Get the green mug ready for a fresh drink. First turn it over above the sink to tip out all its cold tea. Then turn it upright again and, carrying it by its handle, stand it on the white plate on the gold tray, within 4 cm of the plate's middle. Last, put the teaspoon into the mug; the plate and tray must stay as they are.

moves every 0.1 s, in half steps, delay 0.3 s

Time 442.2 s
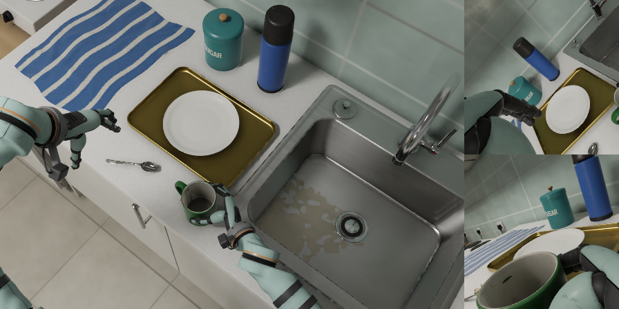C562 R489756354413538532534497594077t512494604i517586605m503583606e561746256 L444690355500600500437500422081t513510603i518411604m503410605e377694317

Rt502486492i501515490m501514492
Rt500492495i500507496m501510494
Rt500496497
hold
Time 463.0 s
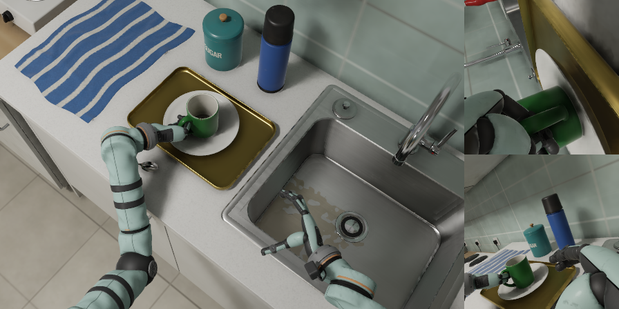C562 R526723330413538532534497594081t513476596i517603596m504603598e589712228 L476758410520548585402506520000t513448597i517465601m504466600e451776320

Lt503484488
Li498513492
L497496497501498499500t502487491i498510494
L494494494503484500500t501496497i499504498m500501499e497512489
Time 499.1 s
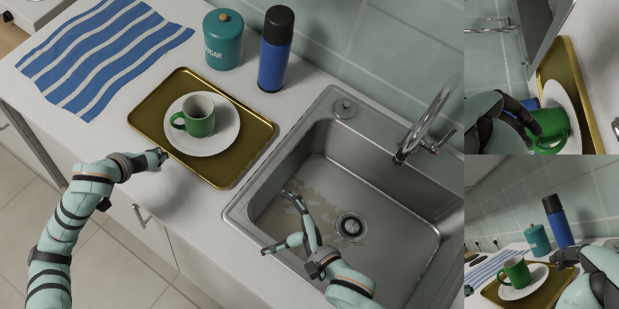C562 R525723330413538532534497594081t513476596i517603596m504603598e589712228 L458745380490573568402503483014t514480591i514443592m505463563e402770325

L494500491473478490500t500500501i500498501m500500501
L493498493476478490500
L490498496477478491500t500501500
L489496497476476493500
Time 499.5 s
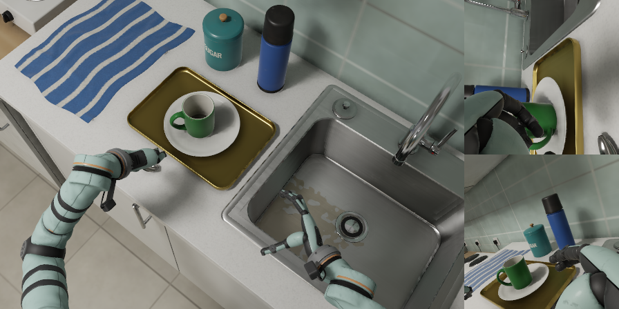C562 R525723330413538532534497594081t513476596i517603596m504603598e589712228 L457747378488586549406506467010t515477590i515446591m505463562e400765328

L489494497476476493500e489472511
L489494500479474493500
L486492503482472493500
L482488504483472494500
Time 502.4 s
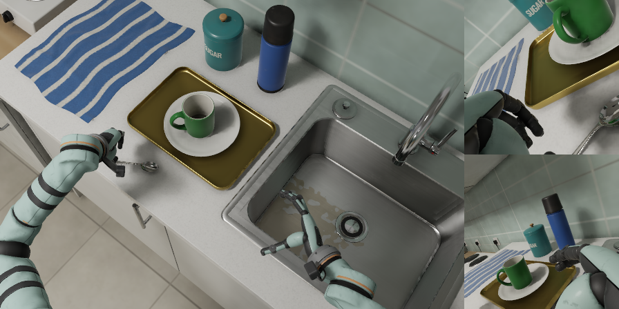C562 R525723330413538532534497594081t513476596i517603596m504603598e589712228 L438759387500600500479500402012t514478590i515444592m505463563e385755324

L500524497
L499516496
L501512496
L500508497
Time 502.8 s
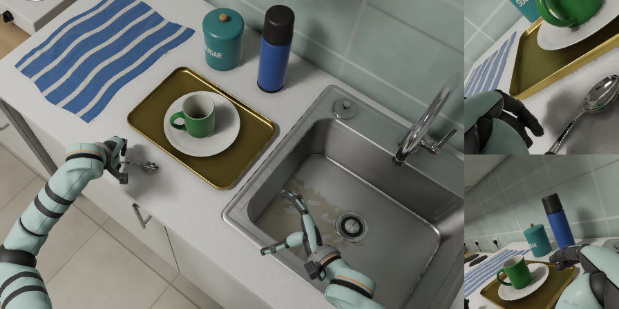C562 R525723330413538532534497594081t513476596i517603596m504603598e589712228 L438768387500600500479500402012t514478590i515444592m505463563e386763321

L500502497
hold
Lt500498500i500502500
Lt500495500i500504500
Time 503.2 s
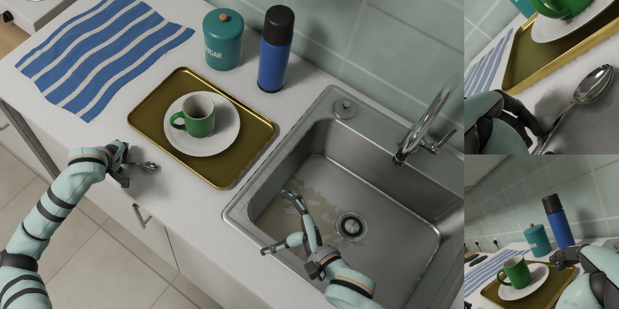C562 R525723330413538532534497594081t513476596i517603596m504603598e589712228 L438772387500600500479500402011t514478590i515444591m505463563e386765319

hold
Li500504501
Li500504501
Li500504501
Lt500498500i500504500
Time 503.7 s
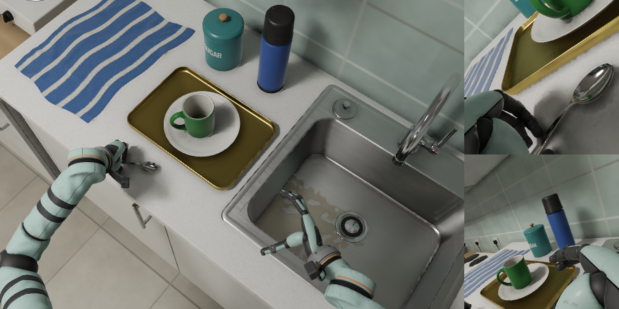C562 R525723330413538532534497594081t513476596i517603596m504603598e589712228 L438772387500600500479500402007t514474590i515447591m505463563e386765319

Lt500498500i500504500
Lt500497500i500504500
Lt500497500i500504500
Lt500501500i500500501
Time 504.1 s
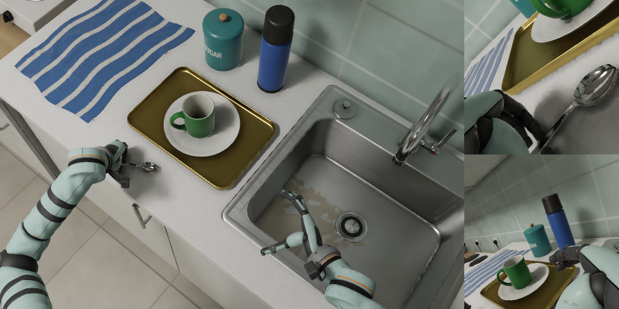C562 R525723330413538532534497594081t513476596i517603596m504603598e589712228 L438772387500600500479500402003t515472590i515451591m505463563e386765319

Lt500498499i500501499m500500499
Lt501496498i501503498m500500497
Lt501494497i501504497
Li501504498m500500497
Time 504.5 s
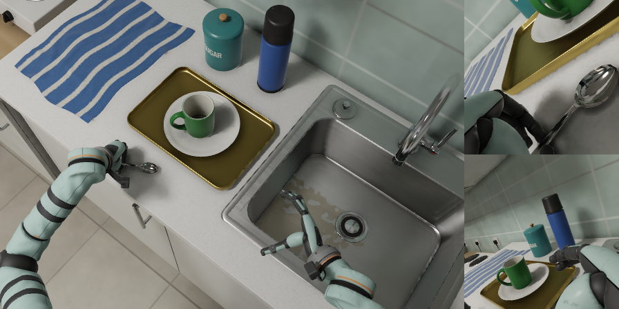C562 R525723330413538533534497594081t513476596i517603596m504603598e589712228 L438772387500600500479500402000t514471590i516454591m505463563e386765319

Li500504499m500500497
L500496497t500497499
Lm500500497
Lt500496499
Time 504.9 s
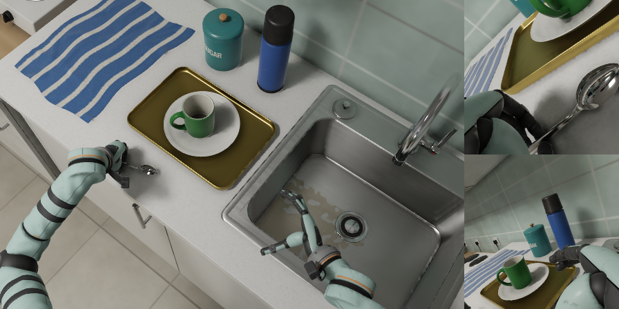C562 R525723330413538532534497594081t513476596i517603596m504603598e589712228 L438772387500600500479500402000t515468589i516456589m505463560e386765319

Li501504499m500500497
Lt501496499
Lt501495498i501505498m500500498
Lt502490495i502509494m500499498
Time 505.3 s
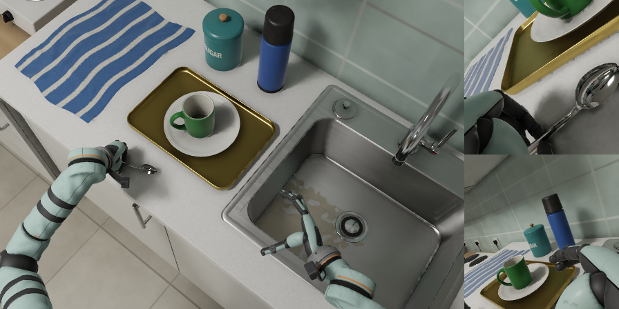C562 R525723330413538533534497594081t513476596i517603596m504603598e589712228 L438772387500600500479500402000t515467589i516457590m505463556e386765319

Lt502488493i502512492
Lt502487493
hold
L500492497
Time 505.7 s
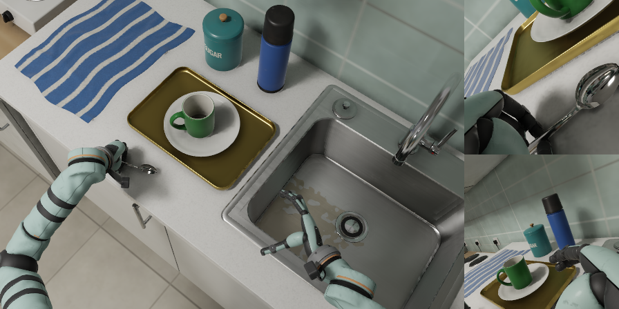C562 R525723330413538532534497594081t513476596i517603596m504603598e589712228 L438772387500600500479500402000t515466589i516457590m505462553e386765319

L500486497t502487492i503513491
L500480497t502486492m500500499
L500480497
hold
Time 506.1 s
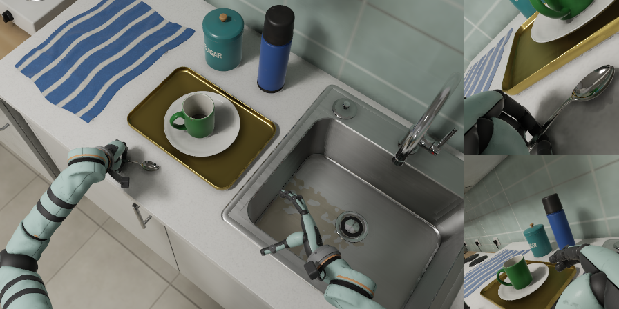C562 R525723330413538532534497594081t513476596i517603596m504603598e589712228 L438771387500600500479500402000t515466589i516457591m505462553e386764320

L500494497i503514490
hold
Lt502489494i502511493m500500501
L500496494t500503502i499496500m500501504
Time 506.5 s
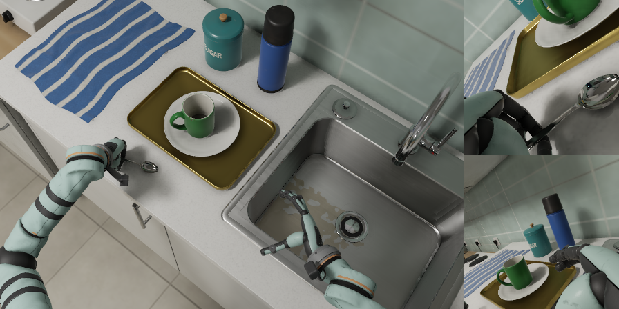C562 R525723330413538532534497594081t513476596i517603596m504603598e589712228 L438769387500600500479500402000t514466590i516457592m506462552e385763321

Lt499521506i497477504m500503507
L500496494t498526505i496471504m500501506
L499496493t498524503i497474503m500500504
Lt499514500m500499504
L500496494t500506499
L500496494t500503499
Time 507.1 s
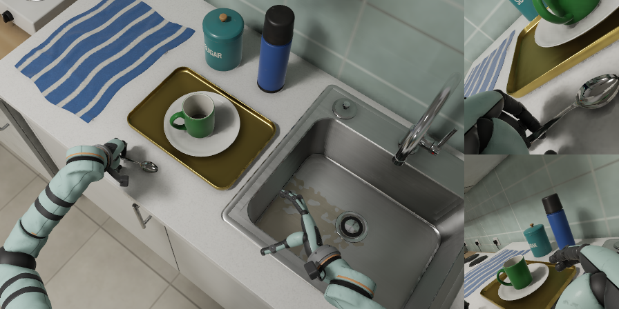C562 R525723330413538532534497594081t513476596i517603596m504603598e589712228 L438769387500600500479500402015t514480595i514441595m506464558e385763320

L500494494
L499494493
L499494493
hold
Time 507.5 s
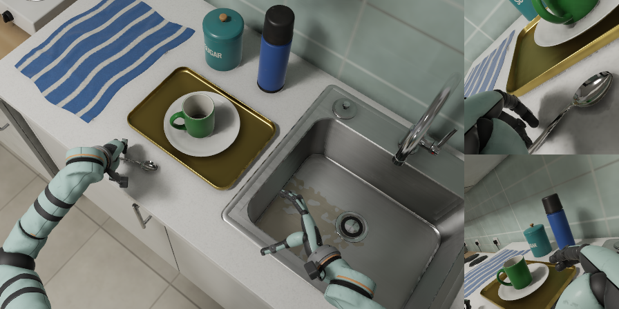C562 R525723330413538532534497594081t513476596i517603596m504603598e589712228 L438769386500600500479500402036t513493595i512427596m506464562e385763320

L500496494
L499494493
hold
L500494494
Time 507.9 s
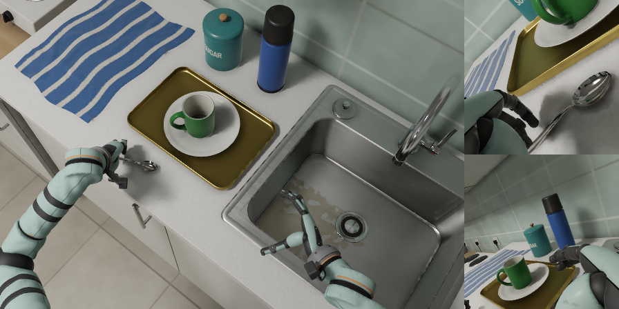C562 R525723330413538532534497594081t513476596i517603596m504603598e589712228 L437769385500600500479500402036t513494594i512427596m506463562e384763320

L500496494
L500496494
L499496493
hold
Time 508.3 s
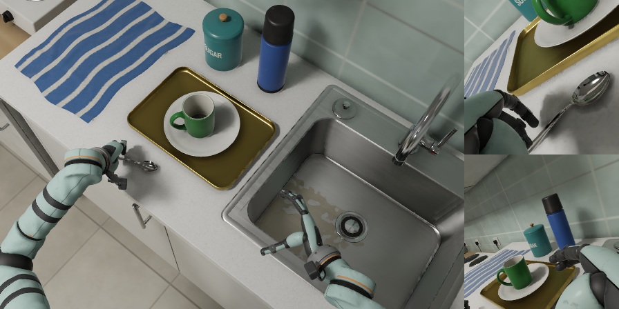C562 R525723330413538532534497594081t513476596i517603596m504603598e589712228 L437768384500600500479500402036t513494594i512427596m506463562e384762320

hold
hold
L500496506503504500500t500495496i500505496
L496496516507508499500t501489496i501511496
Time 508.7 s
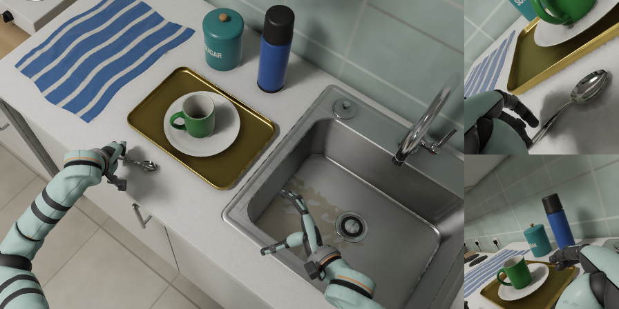C562 R525723330413538532534497594081t513476596i517603596m504603598e589712228 L437768384500600500479500402036t513494594i512427596m506463562e383762319

L497496520509512497500t501489497i501511497
L497498520509512497500t501490499i501509499
L497500517507510499500t501491500
L498504513507506499500i501505500
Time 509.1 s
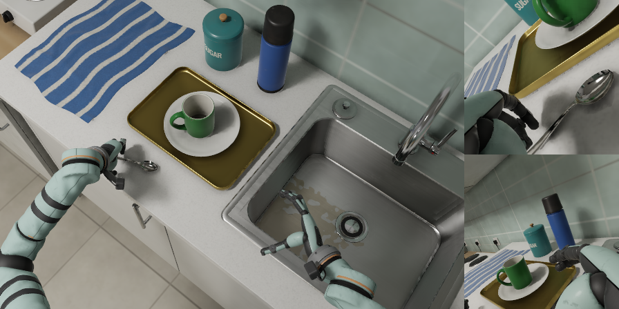C562 R525723330413538532534497594081t513476596i517603596m504603598e589712228 L436768386501600503475503403027t513488591i513434592m506463562e384763319

L500504506504504499500t500499500i500501500
L499504501t500504499i501504499m500500499
L500506497t500502500i500503500m500500501
L500506497t500498500
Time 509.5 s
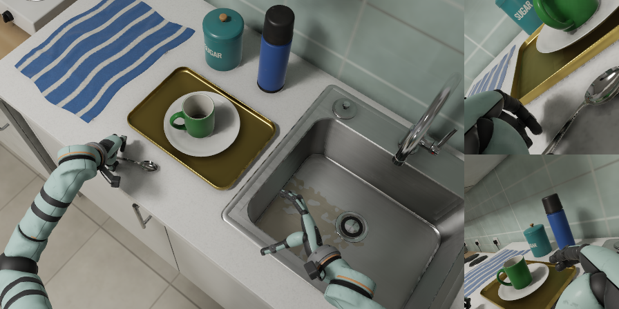C562 R525723330413538532534497594081t513476596i517603596m504603598e589712228 L436770391503600508468508406013t514478591i514442592m506463562e386766318

L500502497m500500501
L500500497t500499499i500502499
Lt501497498i501504498m500500498
Lt501496498i501505498m500500497
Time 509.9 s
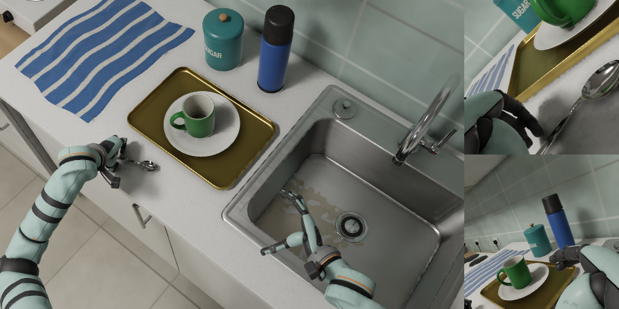C562 R525723330413538532534497594081t513476596i517603596m504603598e589712228 L436772391503600508468508406013t514479591i514444592m506464563e386767317

Lt500498499
Lt500498500i500503500m500500497
Lt500500502i500500502m500500502
Lt500497502i500503502
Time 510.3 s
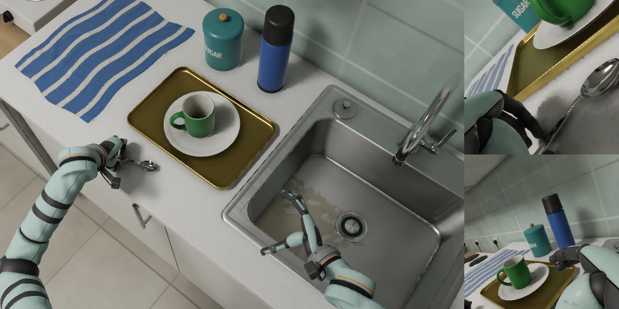C562 R525723330413538532534497594081t513476596i517603596m504603598e589712228 L436772391503600508468508406006t515475589i515450590m506464560e386768317

Lt500496501i500503501
Lt500496500i500505500
Lt500496500i501505500
Lt500496500i501505500
Lt500500499i500501499
Lt500498498i500502497m500500499
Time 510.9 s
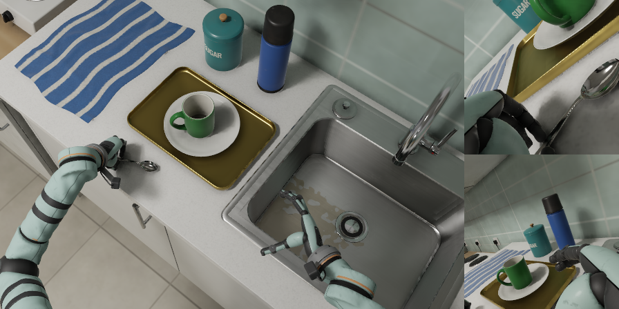C562 R525723330413538533534497594081t513476596i517603596m504603598e589712228 L436772391503600508468508406001t515472591i515452592m506464562e386768317

Lt501497497i501504496m500500497
Li501504498
Lt501497499m500500497
Lm500500497
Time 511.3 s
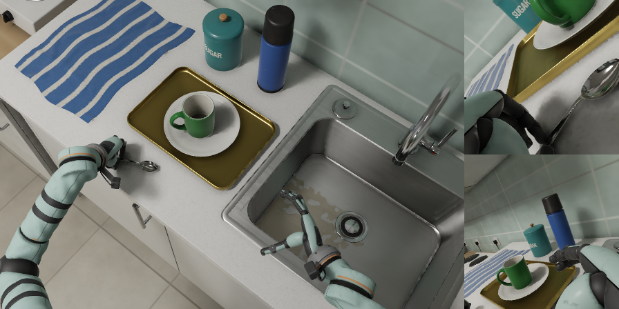C562 R525723330413538532534497594081t513476596i517603596m504603598e589712228 L436772391503600508468508406000t514471590i516454591m506464562e386768317

hold
Lm500500497
hold
hold
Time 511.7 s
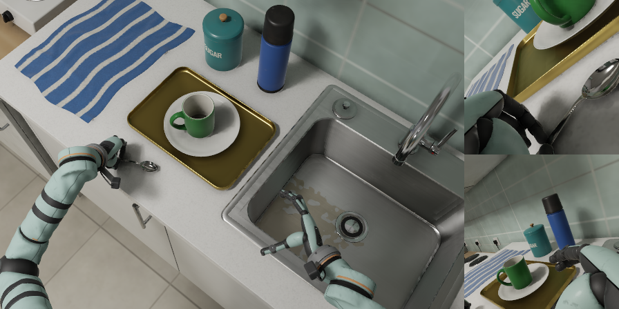C562 R525723330413538532534497594081t513476596i517603596m504603598e589712228 L436772391503600508468508406000t515470590i516455591m506463558e386768317

L500494497
L500490497
L500484497t500496499e508500506
L500480497e507498507
L500480497
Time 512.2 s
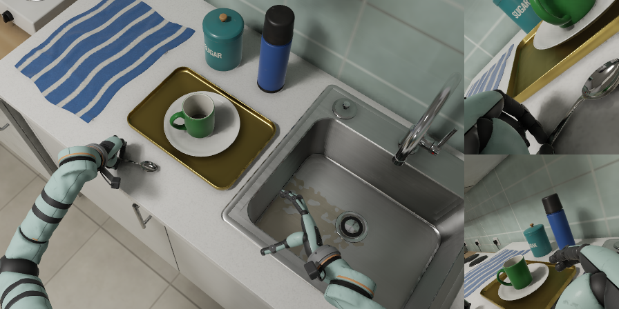C562 R525723330413538532534497594081t513476596i517603596m504603598e589712228 L436772391503600508468508406000t515471590i516455591m506463555e386767317

L500480497
L500476497
L500474497
L501470496
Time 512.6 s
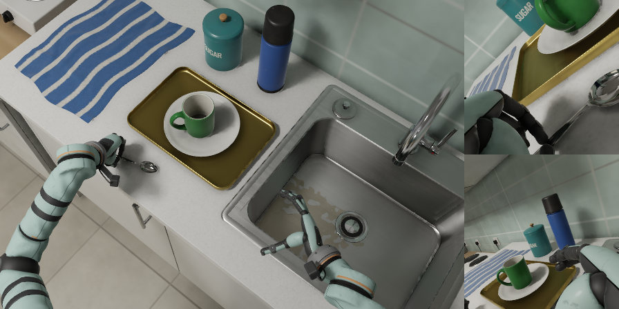C562 R525723330413538532534497594081t513476596i517603596m504603598e589712228 L436768391503600508468508406000t515470590i516455591m506463555e386766319

L500468497
L500466497
L500464497
L500462497
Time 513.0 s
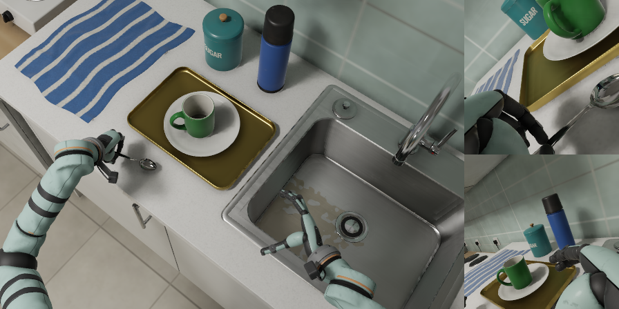C562 R525723330413538532534497594081t513476596i517603596m504603598e589712228 L436763391503600508468508406000t515470590i516455591m506463555e385763321

L500462497
L500468497e504484513
L500474497e507490510
L501482496
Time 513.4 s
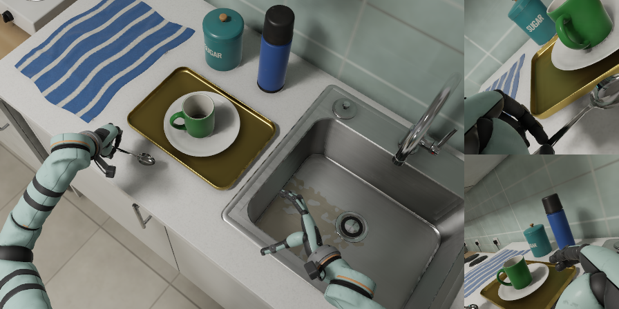C562 R525723330413538532534497594081t513476596i517603596m504603598e589712228 L436755391503600508468508406000t515470590i516455591m506463555e384756324

hold
hold
hold
L501480499504504507500
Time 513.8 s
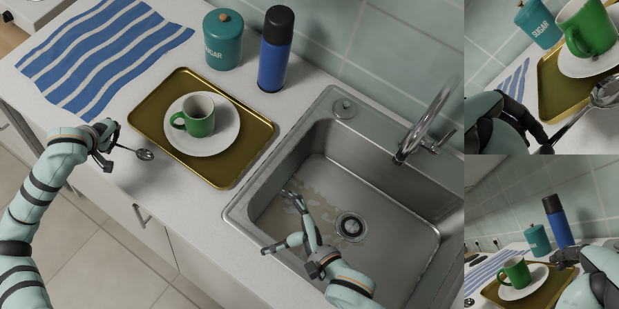C562 R525723330413538532534497594081t513476596i517603596m504603598e589712228 L436751391503600508468508406000t515470590i516455591m506463555e385754325

L507462501510508516500
L513452504512510521500
L517446509515510524500
L522442514517510526500e525456531
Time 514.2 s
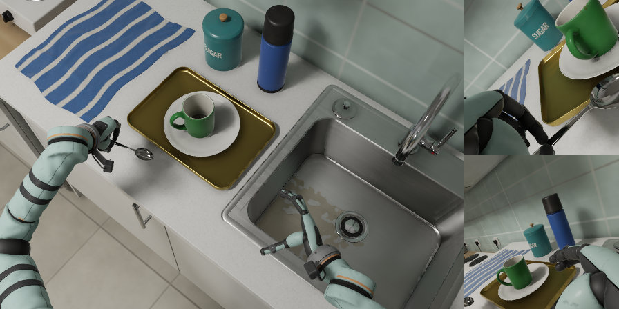C562 R525723330413538532534497594081t513476596i517603596m504603598e589712228 L436749391499599510465509407000t515470590i516455591m506463555e385753326

L529442519517512526500e536458534
L535442522517512526500e545462534
L539444523517512526500t501496498i500503500
L542446526517512526500
